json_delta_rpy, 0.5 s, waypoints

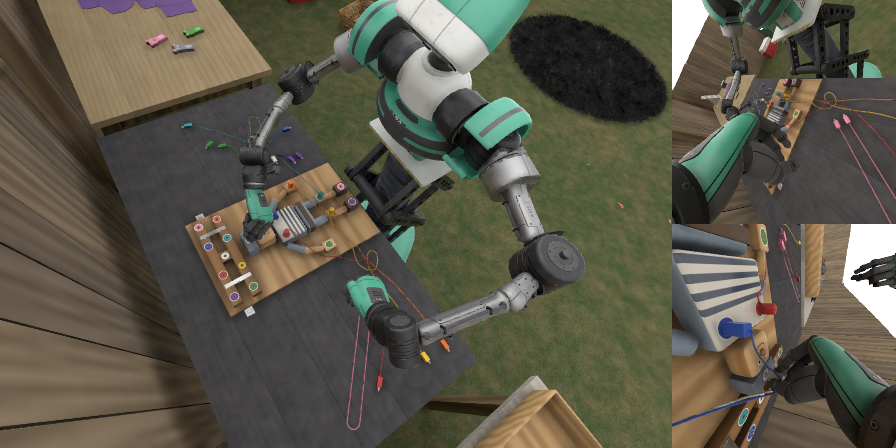R 577 -3 76, 69 16 -70, -21 98 1, 1, tips 23 35 125, 22 59 127, 5 44 115, -9 33 67, -20 34 60. L 461 336 222, 17 -11 -98, 52 86 0, 9, tips 21 -30 124, 21 -63 125, 5 -44 116, -9 -33 67, -20 -34 60. Base. Camera 671 409 928, -34 -33 -88, -83 55 12

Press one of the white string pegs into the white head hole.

{"right": {"position": {"x": -1.1, "y": -0.9, "z": -2.0}, "rotation": {"roll": -0.1, "pitch": 0.1, "yaw": 0.0}, "grip": 0.11, "thumb": {"thumb_x": 3.5, "thumb_y": -7.7, "thumb_z": -1.0}, "index": {"index_x": 0.0, "index_y": 3.6, "index_z": 0.0}, "middle": {"middle_x": 0.0, "middle_y": 0.2, "middle_z": 0.3}, "ring": {"ring_x": -0.2, "ring_y": -0.1, "ring_z": 0.0}, "little": {"little_x": 0.7, "little_y": 0.2, "little_z": 0.0}}, "left": {"position": {"x": 0.3, "y": 0.0, "z": -0.1}, "grip": 0.10, "thumb": {"thumb_x": 0.3, "thumb_y": 0.4, "thumb_z": 0.0}, "index": {"index_x": 0.0, "index_y": -0.1, "index_z": 0.0}, "middle": {"middle_x": 0.0, "middle_y": -0.1, "middle_z": 0.0}, "ring": {"ring_x": 0.0, "ring_y": 0.0, "ring_z": 0.7}, "little": {"little_x": 0.6, "little_y": -0.1, "little_z": -0.1}}}
